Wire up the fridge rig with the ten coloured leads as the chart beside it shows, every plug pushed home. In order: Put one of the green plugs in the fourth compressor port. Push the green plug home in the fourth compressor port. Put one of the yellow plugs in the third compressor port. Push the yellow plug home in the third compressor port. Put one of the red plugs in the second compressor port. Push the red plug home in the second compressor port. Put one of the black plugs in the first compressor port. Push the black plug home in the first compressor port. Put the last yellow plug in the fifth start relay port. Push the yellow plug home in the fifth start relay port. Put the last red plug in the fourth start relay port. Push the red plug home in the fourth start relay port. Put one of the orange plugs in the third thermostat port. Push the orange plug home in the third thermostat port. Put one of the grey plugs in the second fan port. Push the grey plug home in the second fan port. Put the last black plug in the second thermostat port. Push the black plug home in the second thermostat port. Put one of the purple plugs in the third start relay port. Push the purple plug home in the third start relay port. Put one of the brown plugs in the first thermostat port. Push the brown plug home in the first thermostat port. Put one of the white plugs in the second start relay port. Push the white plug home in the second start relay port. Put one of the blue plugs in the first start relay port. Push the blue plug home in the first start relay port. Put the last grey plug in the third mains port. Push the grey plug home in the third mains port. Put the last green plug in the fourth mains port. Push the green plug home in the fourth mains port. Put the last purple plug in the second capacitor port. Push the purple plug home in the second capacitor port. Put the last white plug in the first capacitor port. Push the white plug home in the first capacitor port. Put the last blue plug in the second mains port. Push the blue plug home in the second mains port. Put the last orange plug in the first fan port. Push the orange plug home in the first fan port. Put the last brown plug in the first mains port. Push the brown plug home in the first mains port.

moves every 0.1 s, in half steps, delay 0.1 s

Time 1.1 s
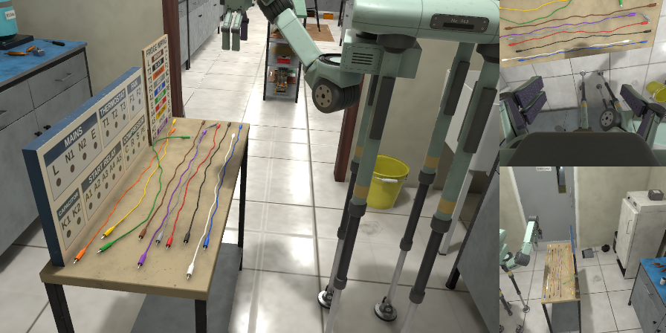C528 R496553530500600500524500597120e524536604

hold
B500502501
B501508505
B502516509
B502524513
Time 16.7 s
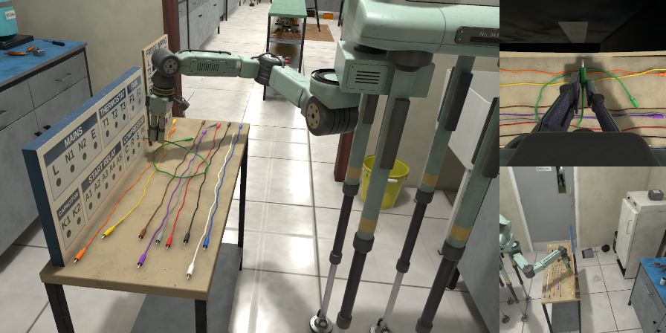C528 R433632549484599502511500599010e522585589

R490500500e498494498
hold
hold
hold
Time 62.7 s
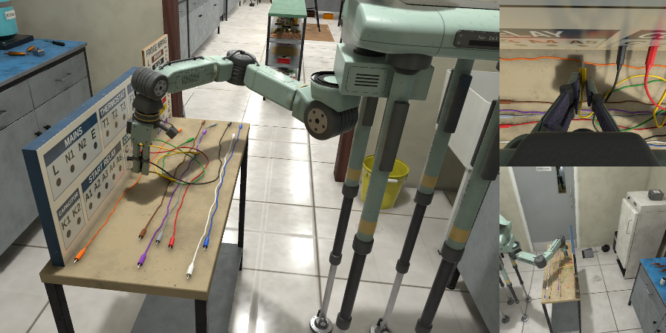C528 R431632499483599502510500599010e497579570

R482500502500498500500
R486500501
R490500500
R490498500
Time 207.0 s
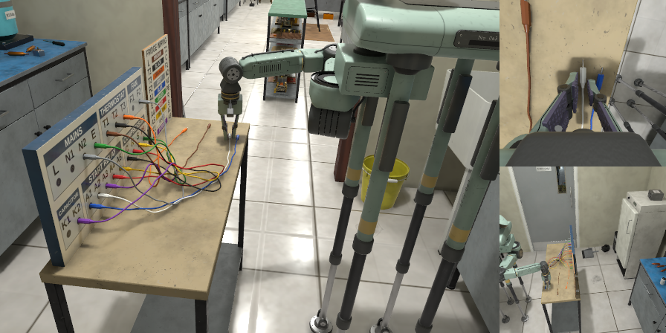C528 R490645587500599514600500504015e579576594

hold
R500502500500500500485
hold
hold
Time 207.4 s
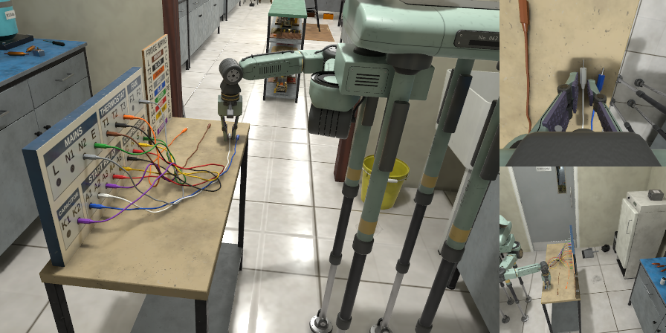C528 R490646587500599514600500504014e579577594

hold
hold
hold
hold
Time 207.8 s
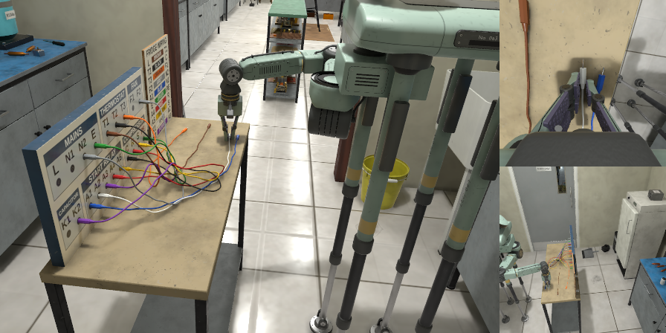C528 R490646587500599514600500504010e579577594

hold
R500478500
R500454498500498500500
R494428493500494500500e498462492
R490410482500492500500e490452490
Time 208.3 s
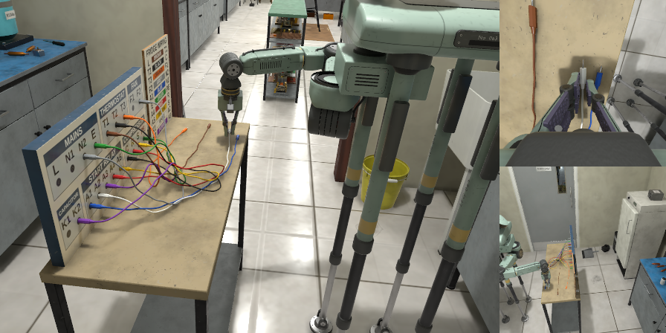C528 R490639587499599514600500505010e579575594

R483398469500488500500e481450490
R477390458500484500500e471446488
R470390447500482500500
R468396439500480500500
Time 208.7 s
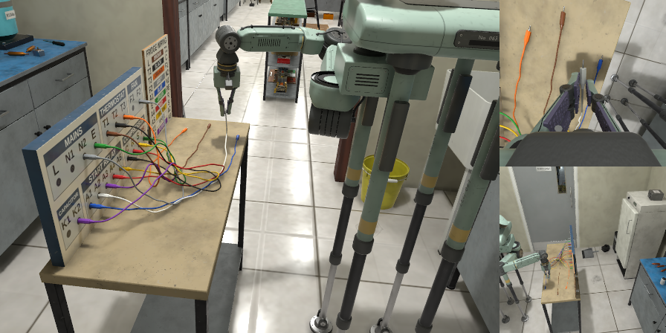C528 R485616579498599514599500515010e576564591

R467406425500478500500
R466418409500476500500e428484497
R467438397500474500500e420492497
R467456386500474500500e412490491
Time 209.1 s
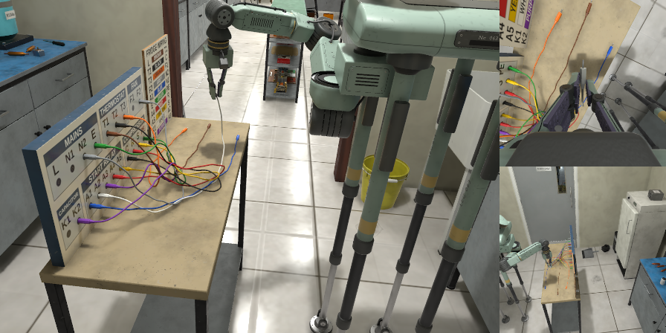C528 R478596562495599514595501532010e564556590

R470472382500474500500
R472486379498474500500e407490479
R473494375498474500500
R475500376500476500500
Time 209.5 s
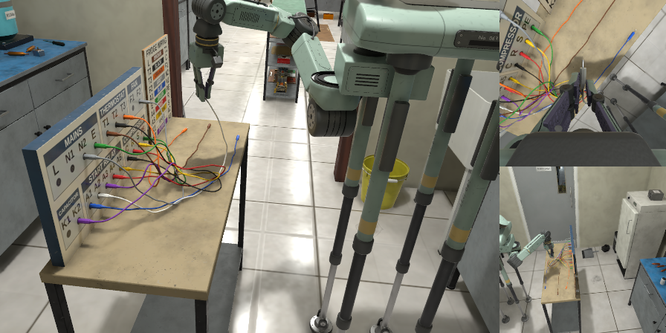C528 R471591536492599513587500550010e544553587

R475502375500474500500
R475502376498474500500e403494449
R475500375498474502500e393506441
R473500375498474502500e401500431
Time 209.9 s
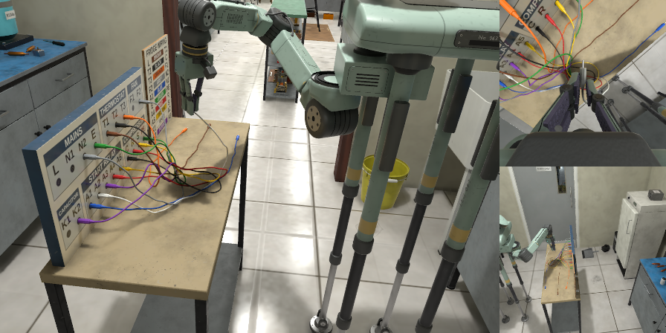C528 R465591509490599512576500566010e523549577

R473502377498476500500
R474500373498474500500e406512414
R474500373498474502500e410518407
R474504379500474502500
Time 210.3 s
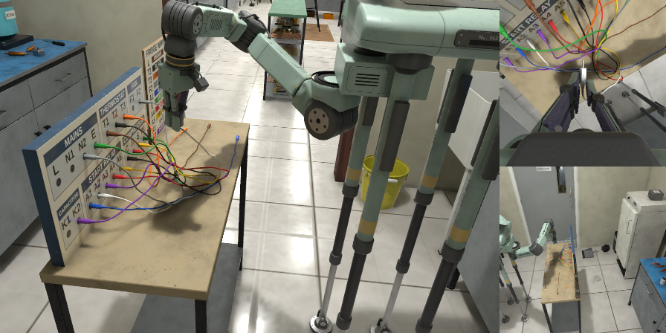C528 R459591481488599510561500579010e501550560

R473504377500474502500
R471508375498474502500
R468520380498474502500e458508401
R464532383498474502500e462514402
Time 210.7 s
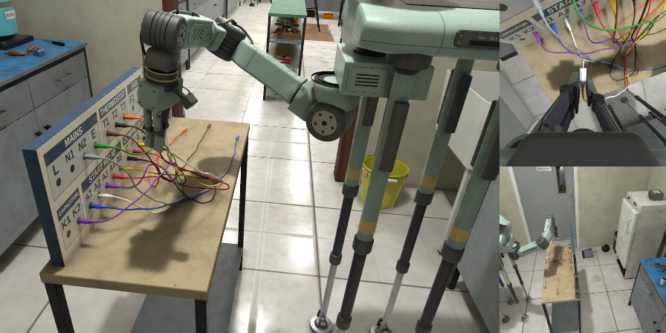C528 R453592455486599508545499589010e486551538

R459552396498476502500e465530414
R455572407498476500500e467544423
R452592429498476500500e471554443
R450604448498478502500e475560460
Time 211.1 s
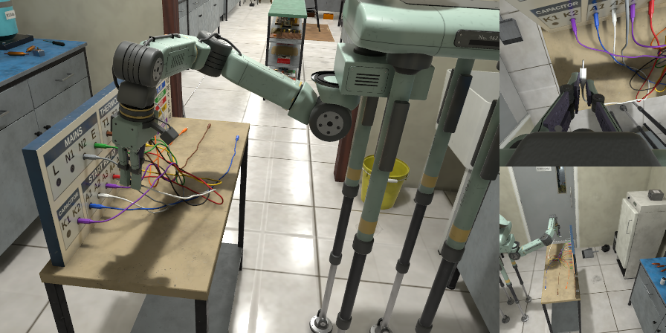C528 R444605433485599505528499596010e478557517

R449608464498480502500e480558472
R447600475498484502500
R441580490498486502500
R439556503498488502500
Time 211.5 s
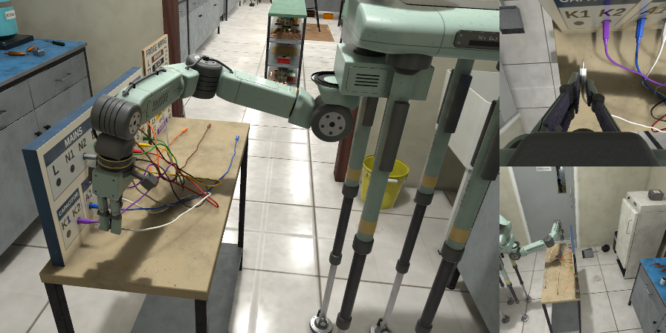C528 R433626425484599503514499599010e473569509

R447530510
R457512507
R468502505
R479500505500500500500
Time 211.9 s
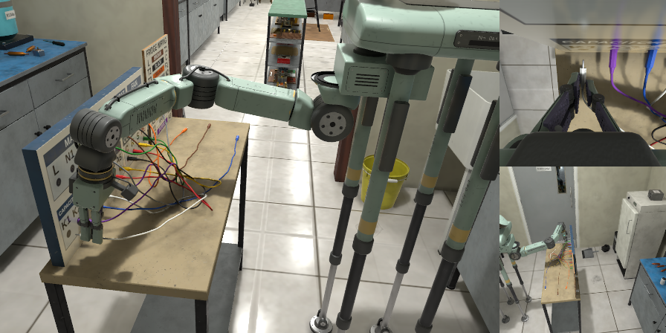C528 R422632426483599502510500599010e472575507

R484500503e501494496
R490500502
R490500500
R490500500
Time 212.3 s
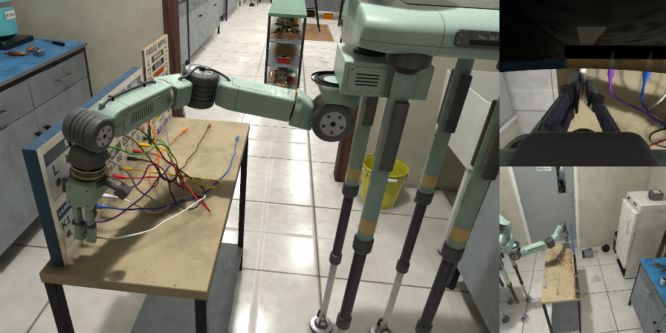C528 R419632427483599502510500599010e472575506

hold
R496500501
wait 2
R490500502
R482498504500500502500
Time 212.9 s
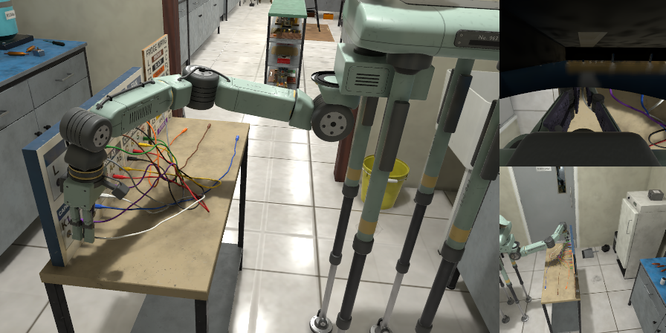C528 R419632427484599502510500599010e472575505

R479500505501500506500
R481500506500500508500
R487498505499500504500
R494498501500502500510
